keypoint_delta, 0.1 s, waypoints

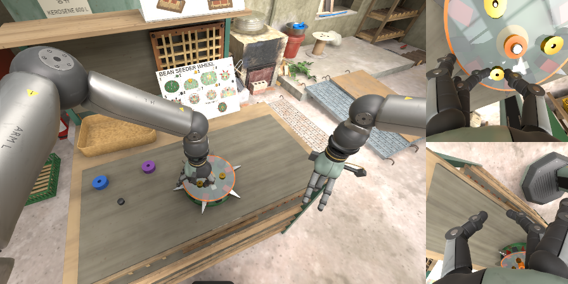R 356 588 342, 0 100 -1, -43 -1 -90, 34, tips 0 -27 145, 23 102 129, 0 25 147, -23 101 131. L -52 645 366, -1 100 1, 97 1 -22, 20, tips 0 20 145, 23 -78 145, 0 -17 146, -23 -78 145. Base. Head 0 48. Camera 729, 0 75 67, 100 0 0

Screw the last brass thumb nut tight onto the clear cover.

R500500500502501503498501495t500500500i500501500m500500499r500502498 L500500501476500490523500511t500492497i500499500m500511496r500501500 B500501500 E501501
